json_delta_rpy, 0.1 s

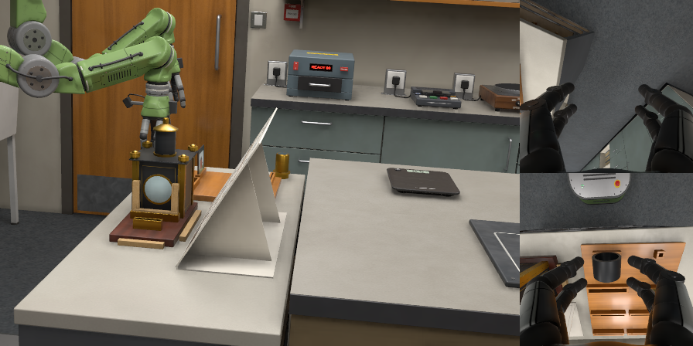R 483 35 110, -1 0 -100, 2 100 0, 63, tips 19 -40 146, 18 39 146, -18 39 146, -18 -39 146. L 439 467 172, 18 8 -98, -38 92 0, 93, tips 18 54 147, 18 -54 146, -18 -54 147, -18 54 147. Base. Camera 905 -1797 543, -8 97 -25, 99 9 6

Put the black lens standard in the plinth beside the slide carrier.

{"right": {"position": {"x": 0.3, "y": 0.1, "z": -6.9}, "grip": 0.44}}
